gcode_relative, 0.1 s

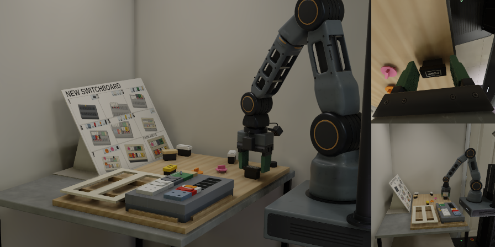R 339 -106 52, 0 0 -100, -99 12 0, 63. Base. Camera -374 1537 504, 49 -85 -18, -86 -50 1

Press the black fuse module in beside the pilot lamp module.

G91 G1 X0.0 Y0.0 Z0.0 A0.0 B0.0 C0.0 S22.8
